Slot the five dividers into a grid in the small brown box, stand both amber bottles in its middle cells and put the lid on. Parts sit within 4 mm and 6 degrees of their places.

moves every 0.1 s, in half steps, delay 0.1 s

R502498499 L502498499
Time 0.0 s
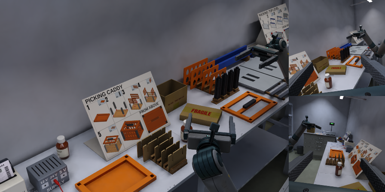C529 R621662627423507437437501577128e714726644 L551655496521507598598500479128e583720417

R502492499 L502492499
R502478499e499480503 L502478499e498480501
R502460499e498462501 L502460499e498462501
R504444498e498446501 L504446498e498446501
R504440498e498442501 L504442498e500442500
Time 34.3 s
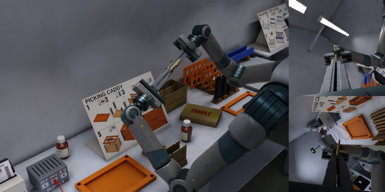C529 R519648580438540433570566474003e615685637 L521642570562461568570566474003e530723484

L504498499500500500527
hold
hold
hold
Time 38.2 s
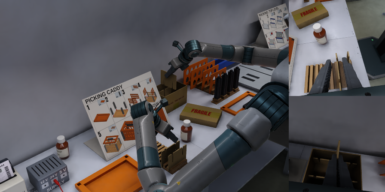C529 R524696664456577547573500569003e633665655 L522710539546578542567500426030e508694435

R504538499 L503564500
R503534500 L502556499
R503528500 L502542499
R503522500 L502524499
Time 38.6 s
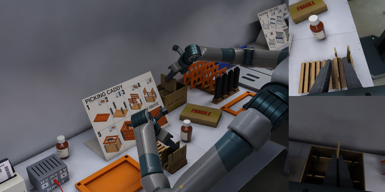C529 R524702664456577547573500569003e634668655 L521720539547578542567500426030e512698433

R503518500 L503512500500500500470
R503516500
R503518500
R503526500
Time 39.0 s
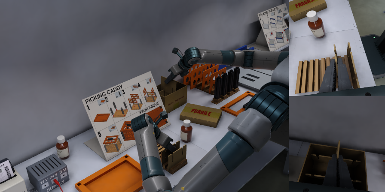C529 R524705664456577546573500569003e634669654 L521723539546578542567500426003e512698433

R503538500
R502558499
R503574497
R503578497
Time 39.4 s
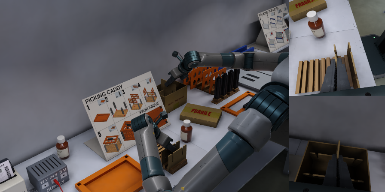C529 R524712664456577546573500569003e635674653 L521723539546578542567500426003e512698433

R503570500
R503550500
R503532500
hold
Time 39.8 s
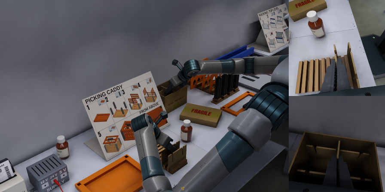C529 R524723664456577546573500569003e636678651 L521723539546578542567500426003e512698433

hold
hold
hold
hold
hold
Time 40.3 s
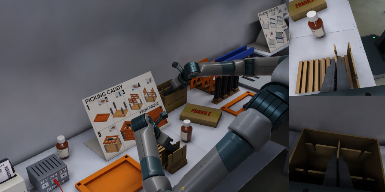C529 R524724664456577546573500569003e636679651 L521723539546578542567500426003e512698433

hold
hold
R503498500
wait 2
R507498502
R514498504
R525498507
R533496511
R539496514
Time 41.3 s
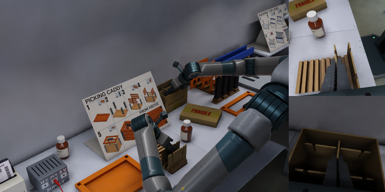C529 R526724665456577547573500569003e639679652 L521723539546578542567500426003e512698433

R540496516
R535498512
R528498508 L504494499
L504478499e495500510
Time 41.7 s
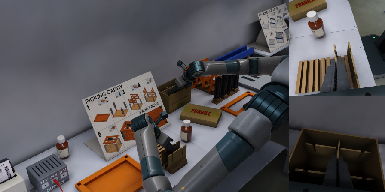C529 R531724667456577546573500569003e644679654 L521723539546578542567500426003e512698433

R510498502500500500510 L503456500e486492515
R506498500500500500509 L503418500500500500500e472478522
R503494500 L503386503503500500500e460464527
R503482500 L502364511514500498500e463464527
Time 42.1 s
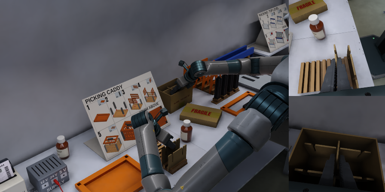C529 R533724667456577546573500569012e645679654 L521715539546578542567500426003e509695435

R503462500 L503358524527502495500
R503432500 L501362541547504491500
R503404497e488450516 L502366557565506486500
R502386490496502501500 L502370570579508484500
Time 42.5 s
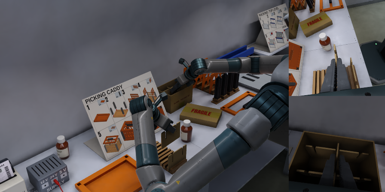C529 R533718667456577546573500569012e645675656 L522694543549570553566510426003e506693438

R503376476486502502500 L502372575588508482500
R502380445466504503500 L502372575593508482500e557600572
R500382412444506506500 L499372575595506481500e564606598
R500386381426510509500 L499370572596506480500
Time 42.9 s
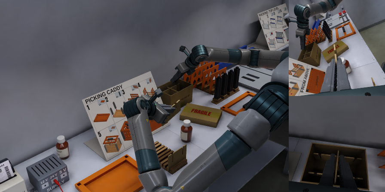C529 R533699663455580539574508567012e642666658 L522674554557535574565537433003e513706447

R500384362413512510500 L498370568596506480500
R499384350406512510500 L497372564595506481500
R501380346403512510518 L496376559592506481500
R501378346403512510500 L497396548576504484500
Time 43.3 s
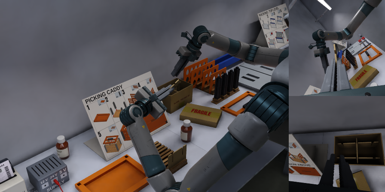C529 R532682642452588504576540551012e636663657 L521654565562490578567559455003e524720469

R501376346401512512500 L499420535559504488500
R499372347401510512500 L501450520536502493500
R498370345401510512500
R496372349404510512500
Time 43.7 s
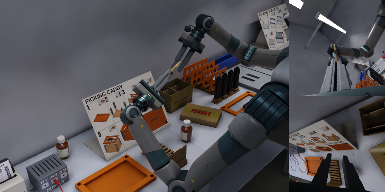C529 R532663619445576464575563519030e632667654 L521642570562463569570566473003e530723484

R492380356410510509500
R481408368423508509500
R470438383440506507500
R455476396460504506500
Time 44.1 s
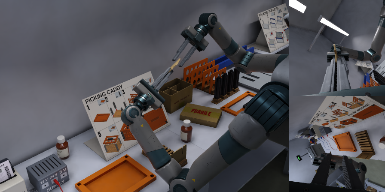C529 R530646597439550438572568485030e626675648 L521642571562461568570566474003e530723484

R445504410
R448518428
R460520448
R478514469
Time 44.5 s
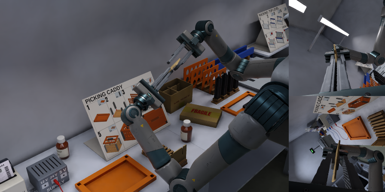C529 R521646583438541433570566475030e619680642 L521642571562461568570566474003e530723484

R490506485
hold
R502500499
hold
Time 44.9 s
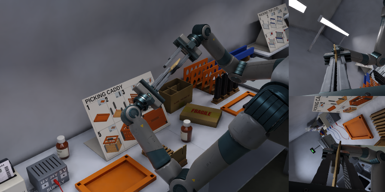C529 R519647581438541433570567475030e618681641 L521642571562461568570566474003e530723484

hold
R504498499500500500470
hold
hold
hold
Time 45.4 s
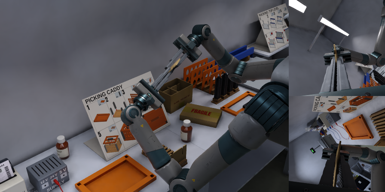C529 R519648581438541433570566475003e618681641 L521642570562461568570566474003e530723484

L504498499500500500527
hold
R502498499
L502498499
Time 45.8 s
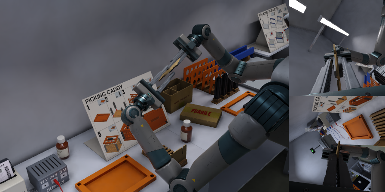C529 R519647581438541433570566475003e618681641 L521642570562461568570566474030e530723484

L500500497
L494504490
R503498500 L484510479
R508494506 L470522460497500500500
R515492514 L460536445493500501500
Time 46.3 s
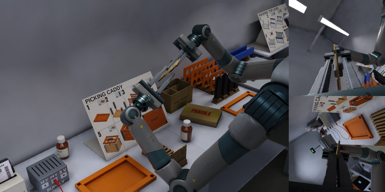C529 R519648581438541433570566475003e618681641 L519643569561461569570566474030e530723482

R523490530504500499500 L466554437480498504500
R528496547514498498500 L482570436463498509500
R525518574536496495500 L504586441442496513500
R517546596557492493500 L522598443427494513500
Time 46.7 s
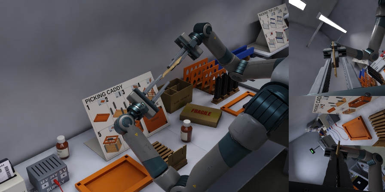C529 R522647586438543435571567478003e621677645 L514652560562471573569564467030e527722467

R508568615576490490500 L534606444418492516500e461444351
R502582628586490489500 L537610442414492517500
R499586636591488489500 L538612440412494518500
R499586642594488490500 L536612437411494517500
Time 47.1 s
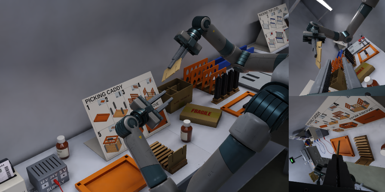C529 R523658603444568453574567508003e624665651 L518668551559510580567550445030e521713444

R500584643596488488500 L537612436411494517500
R499580644596490488500 L536608432411492517500
R499578644596490488500 L536606429412492518500
R497574643594488490500 L533604429415492518500
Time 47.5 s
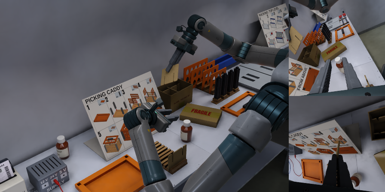C529 R522671625450586490576549543003e625656654 L524686541554551567566525429030e513697430

R499572644594488490500 L527598439429494516500
R499570639591488489500 L520586453447496512500e478476506
R498568616580490491500 L513568473468498506500
R498564586561492494500 L508550485
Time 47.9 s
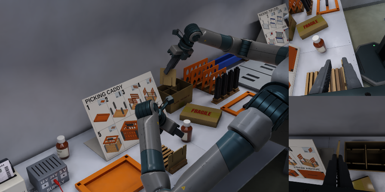C529 R521683648455584530574516565003e627654655 L528701532547576545567503426030e509691428

R498556552538496498500 L505528493
R501546526520498499500
R502530509 L504504499498500501500
hold
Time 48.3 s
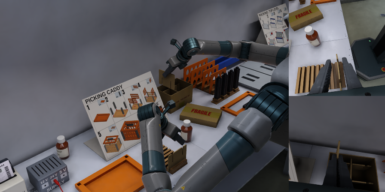C529 R521692656456577546573500568003e628658655 L528706531546578542567500426030e510692428

hold
R503500500
hold
hold
R503500500
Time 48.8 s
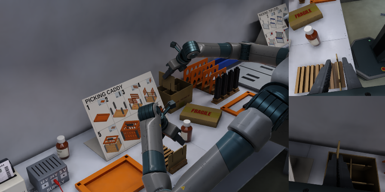C529 R520693656456577547573500568003e628658655 L528706531546578542567500426030e510692428

R503504500 L503500500
R503512497 L503508500
R503520497 L503522500
R503530497 L503540500
R503538500 L502554499
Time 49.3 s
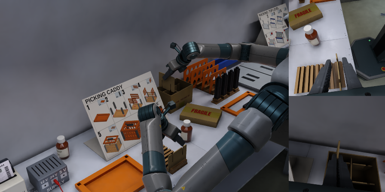C529 R520696656456577547573500568003e628660655 L528708531546578542567500426030e511693427

R503546500 L502564499
R503552500 L503564500
R503562500 L503556500
R504572499 L503542500
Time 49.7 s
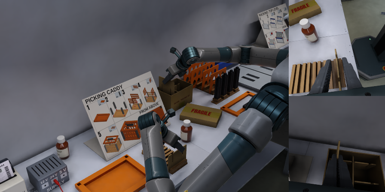C529 R520703656457577547573500568003e629664654 L528718531546578542567500426030e515697425

R504582499
R503586500 L503510500500500500470
R503578500
R503566500
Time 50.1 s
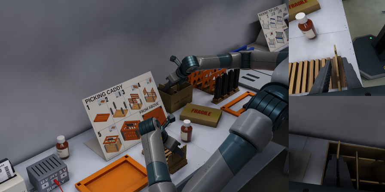C529 R520716656457577547573500568003e630671652 L528722531546578542567500426012e516698425

R502546499
R504530499
hold
hold
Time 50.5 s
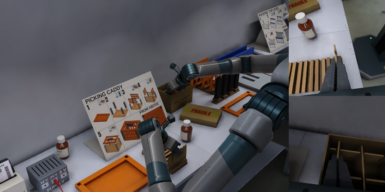C529 R520723656456577547573500568003e631675651 L528722531546578542567500426003e516698425

hold
hold
R503498500500500500510
R503498500500500500509
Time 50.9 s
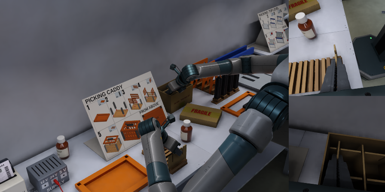C529 R521724656456577547573500568005e631675651 L528722531546578542567500426003e516698425

hold
hold
R502496499 L503496500
R502482499 L503476500
R503464500 L501450502503500500500
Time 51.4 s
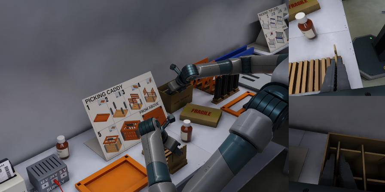C529 R520724656457577547573500568012e631675651 L528722531547578542567500426003e516698425

R503432500 L501412513513502499500
R503404500498500501500 L499382530529502496500e482490519
R505384493494500502500 L495362555550504491500e497514527
R507378481486502502500 L492354576570506486500
